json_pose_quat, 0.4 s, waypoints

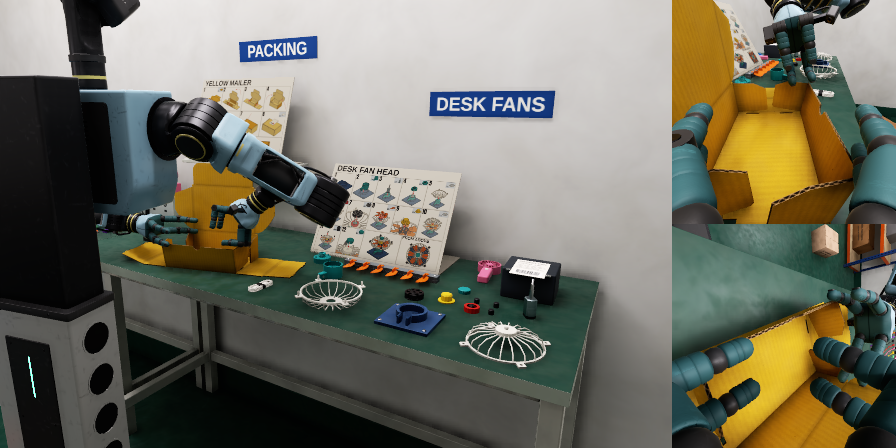R 372 -61 99, -19 73 -66, 17 69 71, 41, tips 19 -29 113, 19 28 113, -19 28 113, -19 -27 112. L 399 85 95, 2 -100 -9, -100 -2 0, 112, tips 19 66 131, 19 -66 131, -19 -76 126, -19 69 130. Base. Camera -736 -784 455, 92 32 -24, 33 -94 0
{"right": {"position": [0.372, -0.061, 0.099], "rotation": [0.119, -0.039, -0.910, -0.395], "gripper": 0.041, "thumb": [0.019, -0.029, 0.113], "index": [0.019, 0.028, 0.113], "middle": [-0.019, 0.028, 0.113], "ring": [-0.019, -0.027, 0.112]}, "left": {"position": [0.399, 0.085, 0.095], "rotation": [0.470, 0.529, -0.516, 0.483], "gripper": 0.112, "thumb": [0.019, 0.066, 0.131], "index": [0.019, -0.066, 0.131], "middle": [-0.019, -0.076, 0.126], "ring": [-0.019, 0.069, 0.130]}, "base": [0.000, 0.000, 0.000]}

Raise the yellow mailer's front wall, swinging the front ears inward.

{"right": {"position": [0.377, -0.061, 0.095], "rotation": [0.119, -0.039, -0.910, -0.394], "index": [0.019, 0.029, 0.113], "middle": [-0.019, 0.029, 0.113], "ring": [-0.019, -0.036, 0.115]}, "left": {"position": [0.405, 0.086, 0.093], "rotation": [0.475, 0.533, -0.512, 0.477], "thumb": [0.019, 0.066, 0.132], "index": [0.019, -0.066, 0.130], "middle": [-0.019, -0.072, 0.128], "ring": [-0.019, 0.064, 0.132]}}
